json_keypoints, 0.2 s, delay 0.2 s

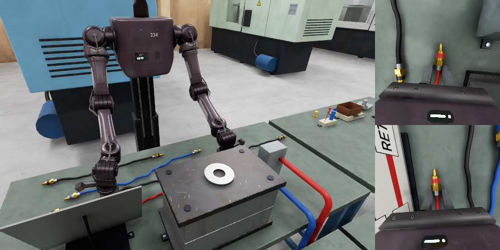R 568 -316 874, 0 -17 -99, -100 -2 0, 23. L 558 249 874, -1 17 -99, 100 2 0, 24. Base. Camera 1180 -243 1586, -79 35 -51, 40 92 1
{"right": {"points": [567.9, -295.6, 992.3, 589.5, -315.9, 874.1, 546.5, -316.7, 874.2]}, "left": {"points": [558.6, 229.0, 992.1, 579.8, 249.6, 873.8, 535.8, 248.7, 873.9]}, "base": [0.0, 0.0, 0.000]}

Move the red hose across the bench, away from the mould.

{"right": {"points": [567.7, -295.7, 992.5, 577.9, -316.2, 874.3, 557.9, -316.5, 874.3]}, "left": {"points": [558.4, 229.0, 992.3, 567.7, 249.4, 874.0, 547.7, 249.0, 874.0]}, "base": [0.0, 0.1, 0.000]}
